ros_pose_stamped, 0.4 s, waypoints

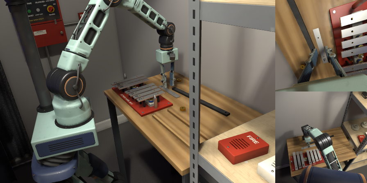R 508 246 52, 0 0 -100, -98 -22 0, 31. Base. Camera 109 -840 577, 19 88 -44, 96 -25 -10
pose: {position: {x: 0.5076, y: 0.2462, z: 0.0519}, orientation: {x: 0.780, y: -0.626, z: 0.000, w: 0.003}}
gripper: {position: 0.0312}
base: {forward: 0.0000, left: 0.0000, turn_left: 0.000}

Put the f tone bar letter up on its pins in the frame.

pose: {position: {x: 0.5061, y: 0.2459, z: 0.0278}, orientation: {x: 0.780, y: -0.626, z: 0.000, w: -0.003}}
